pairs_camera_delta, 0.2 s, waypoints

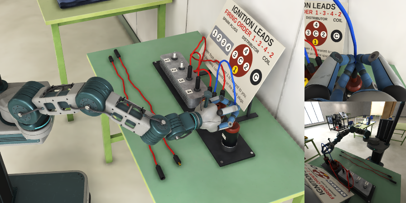R 287 27 1493, 85 -21 48, 29 95 -10, 5, tips 0 -13 157, 14 0 158, 0 12 158, -13 0 157. Base. Camera 1204, 0 -76 -65

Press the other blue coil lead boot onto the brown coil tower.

position x=-1 y=+4 z=+4 rotation rx=-0.1 ry=-0.3 rz=+0.4 grip=+8 thumb thumb_x=+0 thumb_y=-9 thumb_z=+0 index index_x=+7 index_y=+0 index_z=+0 middle middle_x=+0 middle_y=+9 middle_z=-1 ring ring_x=-8 ring_y=+0 ring_z=+0 | base forward=+0 left=+0 turn_left=+0.0
